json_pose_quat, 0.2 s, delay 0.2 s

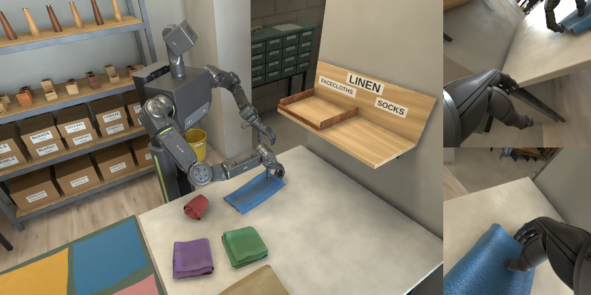R 486 59 20, -5 -12 -99, 35 93 -13, 41, tips 13 13 104, 17 66 105, 3 66 105, -10 66 102, -23 68 92. L 359 281 42, 13 1 -99, -99 0 -13, 60, tips 13 -3 105, 18 -76 106, 3 -75 105, -11 -76 102, -23 -77 91. Base. Camera 827 -860 907, -45 67 -58, 86 51 -8
{"right": {"position": [0.486, 0.059, 0.020], "rotation": [0.013, -0.180, -0.982, 0.063], "gripper": 0.041, "thumb": [0.013, 0.013, 0.104], "index": [0.017, 0.066, 0.105], "middle": [0.003, 0.066, 0.105], "ring": [-0.010, 0.066, 0.102], "little": [-0.023, 0.068, 0.092]}, "left": {"position": [0.359, 0.281, 0.042], "rotation": [0.050, -0.705, 0.706, -0.045], "gripper": 0.060, "thumb": [0.013, -0.003, 0.105], "index": [0.018, -0.076, 0.106], "middle": [0.003, -0.075, 0.105], "ring": [-0.011, -0.076, 0.102], "little": [-0.023, -0.077, 0.091]}, "base": [0.000, 0.000, 0.000]}

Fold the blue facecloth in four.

{"right": {"position": [0.486, 0.059, 0.014], "gripper": 0.040, "index": [0.017, 0.067, 0.105], "little": [-0.023, 0.069, 0.092]}, "left": {"middle": [0.003, -0.076, 0.105], "ring": [-0.010, -0.076, 0.102]}}
